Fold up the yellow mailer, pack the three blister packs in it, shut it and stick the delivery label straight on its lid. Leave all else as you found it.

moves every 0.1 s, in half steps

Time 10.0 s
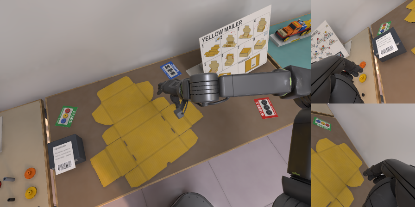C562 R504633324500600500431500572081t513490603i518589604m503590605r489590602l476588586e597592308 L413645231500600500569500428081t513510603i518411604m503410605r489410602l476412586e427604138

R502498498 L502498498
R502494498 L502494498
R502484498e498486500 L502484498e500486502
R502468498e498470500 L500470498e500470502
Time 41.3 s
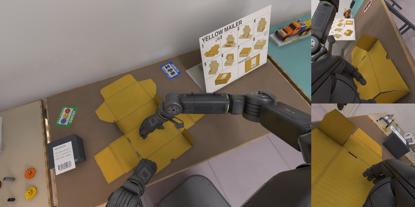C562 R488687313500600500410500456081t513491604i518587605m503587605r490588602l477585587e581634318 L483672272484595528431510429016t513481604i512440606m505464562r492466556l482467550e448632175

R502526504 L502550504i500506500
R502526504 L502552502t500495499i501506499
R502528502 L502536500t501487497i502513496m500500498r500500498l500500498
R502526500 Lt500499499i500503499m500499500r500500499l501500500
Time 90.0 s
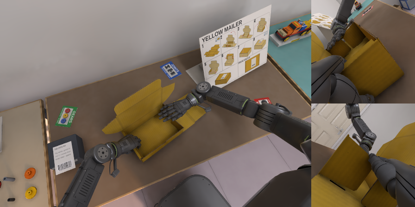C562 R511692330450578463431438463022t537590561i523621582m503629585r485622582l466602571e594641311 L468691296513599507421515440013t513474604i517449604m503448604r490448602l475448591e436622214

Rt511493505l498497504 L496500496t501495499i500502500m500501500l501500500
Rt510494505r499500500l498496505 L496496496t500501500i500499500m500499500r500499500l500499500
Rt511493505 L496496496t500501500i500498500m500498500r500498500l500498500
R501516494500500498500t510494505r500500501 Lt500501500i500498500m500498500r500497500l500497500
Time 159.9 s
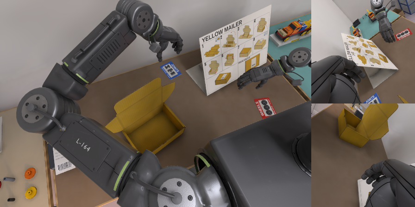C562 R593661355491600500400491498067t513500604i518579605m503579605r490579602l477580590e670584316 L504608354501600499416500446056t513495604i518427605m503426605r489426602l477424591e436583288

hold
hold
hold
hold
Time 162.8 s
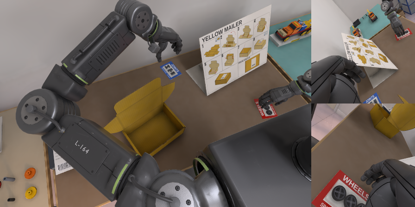C562 R627687346500600500401500486058t513505605i518575605m504577605r490576602l477578591e671584313 L504608355501600499416500446056t513495604i518427605m503426605r489426602l477424591e437583289

R498534498t500497500i500501500
hold
hold
Rt500501500i500495500m500497500r500497500l500498501
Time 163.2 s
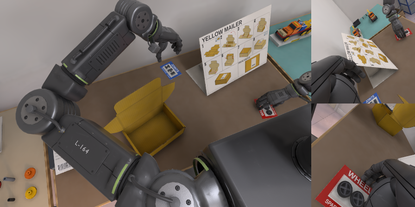C562 R626691346500600500401500486061t513502605i518576605m504576605r490576602l477578591e670587316 L504608355501600499416500446056t513495604i518427605m503426605r489426602l477424591e437583289

Rt500504500i500494500m500495500r500495500l500495501
R500500498i500494500m500495500r500495500
Rt500504500i500494500m500495500r500495500l500495500
Rt500504500i500494500m500495500r500495500l500495500
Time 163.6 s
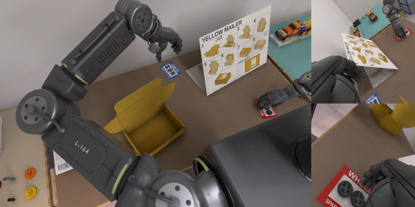C562 R627692346500600500401500486052t513506605i518569605m504571605r490571602l477572592e670587316 L504608355501600499416500446056t513495604i518427605m503426605r489426602l477424591e437583289

Ri500495500m500495500r500495500l500495500
Rt500504500i500495500m500495500r500495500l500495500
Rt500504500i500495500m500495500r500495500l500495500
Rt500499500i500501500m500495500r500495500l500495500
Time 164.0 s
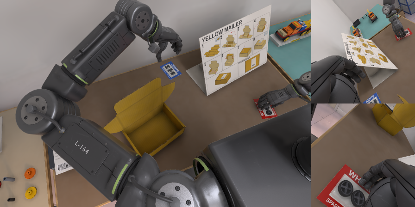C562 R627692346500600500401500486043t513509605i518564605m504565605r490565602l477566592e670587316 L504608355501600499416500446056t513495604i518427605m503426605r489426602l477424591e437583289

Ri500501500m500495500r500495500l500495500
Rm500498500r500495500l500495500
Rt500506500i500497500m500500499l500497500
Rt500512499i500494499r500499500
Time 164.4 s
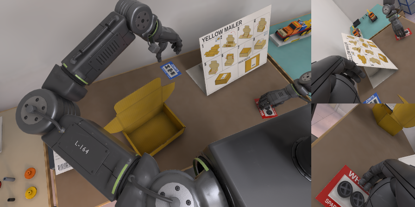C562 R627692346500600500401500486044t513507605i518564605m504562605r490561602l477560592e670587316 L504608355501600499416500446056t513495604i518427605m503426605r489426602l477424591e437583289

Rt500515498i500493499m500498499r500498499
Rr500497499
Ri500492499m500495500l500498500
hold
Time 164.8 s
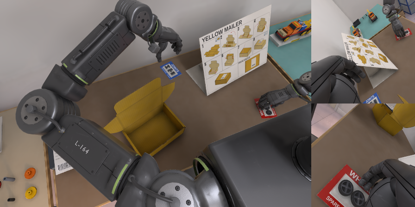C562 R627692346500600500401500486040t513510604i518562605m504562605r489561602l477559592e670587316 L504608355501600499416500446056t513495604i518427605m503426605r489426602l477424591e437583289

hold
Rt499513499
R496492496
R479462491500498500500
R457430485500496500500
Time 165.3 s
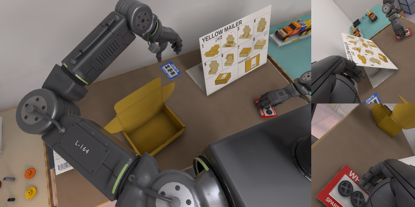C562 R625688345500600500401500485040t513509604i518562605m504562605r489561602l477558592e670586315 L504608355501600499416500446056t513495604i518427605m503426605r489426602l477424591e437583289

R426424477500492500500
R403438469500490500500
R385456465500488500500
R380466462500486502500
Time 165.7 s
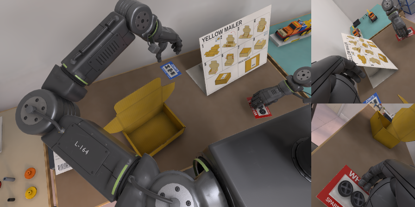C562 R608678340501600500402501479040t513509604i518562605m504562605r489561602l477558592e671583313 L504608354501600499416500446056t513495604i518427605m503426605r489426602l477424591e437583289

R380472462500486502500
R380474460500488502500
R380474460500488500500
R378474462500488500500
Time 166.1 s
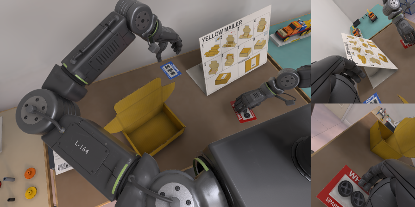C562 R586673334500600500404500471040t513509604i518562605m504562605r489561602l477558592e668589320 L504608355501600499416500446056t513495604i518427605m503426605r489426602l477424591e437583289

R378474462500488500500e450558569
R378474462500488502500
R380474462500488502500
R380476462500488502500
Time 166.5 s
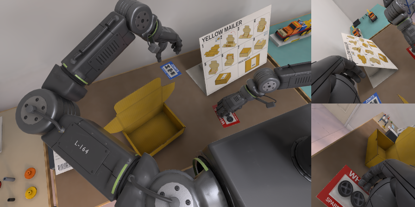C562 R565669327500600500407500463040t513509604i518562605m504562605r489561602l477558592e657600332 L504608355501600499416500446056t513495604i518427605m503426605r489426602l477424591e437583289

R380476462502488500500
R377480464500486500500
R377486468500486500500
R374490471500488502500e367548555
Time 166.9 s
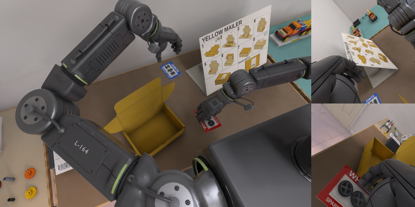C562 R543666321501600500410501456040t513509604i518562605m504562605r489561602l477558592e638612345 L504608355501600499416500446056t513495604i518427605m503426605r489426602l477424591e437583289

R374494473502488502500e364538545
R374498475502488502500
R376500476500486502500
R376502476500486502500
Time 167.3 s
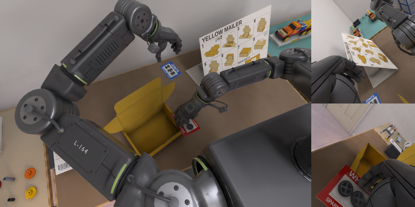C562 R520666317501600500414500449040t513509604i518562605m504562605r489561602l477558592e613619351 L503608354501600499416500446056t513495604i518427605m503426605r489426602l477424591e437583289

R376502477500488502500
R376504477500488502500
R376504477500488502500
R382502478502488502500
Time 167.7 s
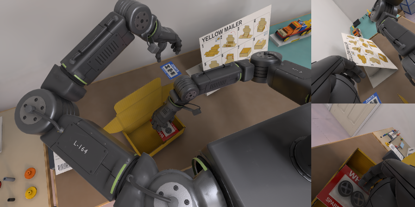C562 R498667313501600499419500442040t513509604i518562605m504562605r489561602l477558592e589621350 L503608354501600499416500446056t513495604i518427605m503426605r489426602l477424591e437583289

R419500485502492502500
R460500493
hold
hold
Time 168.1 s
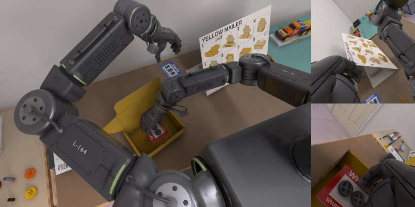C562 R490667312500600500420500440040t513509604i518562605m504562605r489561602l477558592e578621348 L503608354501600499416501446056t513495604i518427605m503426605r489426602l477424591e437583289

hold
hold
R502498498
R502514500t501514499i499494499m500496498r501498500
